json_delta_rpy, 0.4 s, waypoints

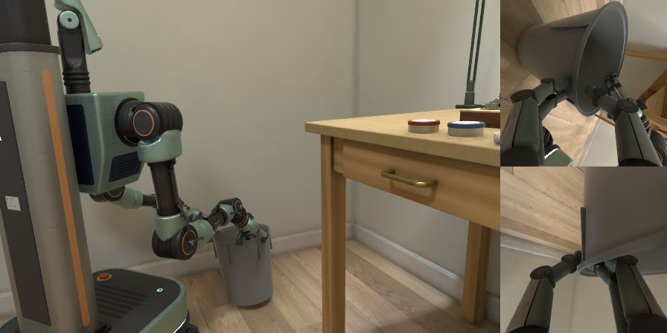R 546 -296 276, 63 -20 -75, 17 98 -12, 0, tips 0 -7 144, 12 8 145, -12 4 146. L 559 -81 275, 8 -85 -51, 15 -50 85, 22, tips 0 9 144, 12 -30 146, -12 -30 146. Camera -653 -830 855, 88 42 -21, 42 -91 -5

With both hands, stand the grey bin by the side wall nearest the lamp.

{"right": {"position": {"x": -12.4, "y": -25.4, "z": -20.5}, "rotation": {"roll": -0.1, "pitch": 0.0, "yaw": 0.0}, "thumb": {"thumb_x": 0.0, "thumb_y": 30.7, "thumb_z": -21.8}, "index": {"index_x": 0.0, "index_y": -14.4, "index_z": -6.2}, "middle": {"middle_x": 0.0, "middle_y": -25.7, "middle_z": -15.8}}, "left": {"position": {"x": 3.1, "y": 0.2, "z": 14.5}, "rotation": {"roll": 9.6, "pitch": 2.2, "yaw": -6.8}, "grip": 0.31, "thumb": {"thumb_x": 0.0, "thumb_y": 20.0, "thumb_z": 1.6}, "index": {"index_x": 0.0, "index_y": 1.7, "index_z": 0.1}, "middle": {"middle_x": 0.0, "middle_y": 2.0, "middle_z": 0.5}}}
